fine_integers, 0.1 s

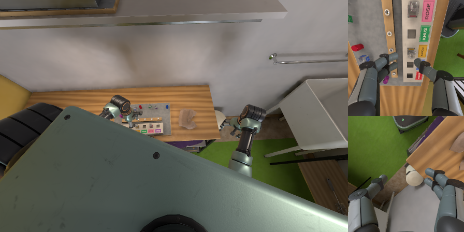R 452 -206 163, 0 0 -100, 32 95 0, 80, tips 0 -49 146, 12 48 146, -12 48 146. L 305 391 110, 1 0 -100, -93 -38 -1, 33, tips 0 26 145, 12 -24 147, -12 -25 147. Base. Head 22 64. Camera 107 23 865, 40 16 -90, 37 -93 0
45237,-20633,16319,5053,31004,62,8003,0,-4899,14556,1151,4802,14638,-1151,4826,14645,30543,39117,11047,-26046,17483,-99,3344,0,2594,14525,1151,-2436,14671,-1152,-2483,14676,0,0,0,3823,11237

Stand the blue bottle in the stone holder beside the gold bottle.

45288,-20611,16299,5055,31013,61,8027,0,-4881,14553,1151,4812,14630,-1152,4852,14624,34070,41740,11615,-26264,17298,-17,3377,0,2687,14520,1152,-2469,14680,-1151,-2579,14665,6,-9,-5,3806,11237
